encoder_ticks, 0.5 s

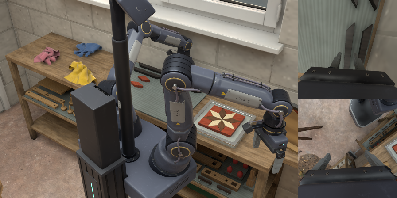R joints 47 -18 -5 108 -14 74 -25, 180 -471 302, -1 0 -100, 44 90 0, 110. L joints 11 54 7 67 -30 60 -69, 596 279 68, -1 0 -100, 98 21 -1, 38. Torso joints 491. Base. Camera -656 -836 1174, 53 60 -60, 73 -68 -3
2588,1844,1987,3276,1885,2894,1768,110,2177,2665,2133,2813,1703,2732,1258,38,491,0,0,2048

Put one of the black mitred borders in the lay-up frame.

2588,1844,1987,3277,1885,2894,1769,110,2182,2671,2131,2809,1701,2727,1253,38,491,0,0,2048
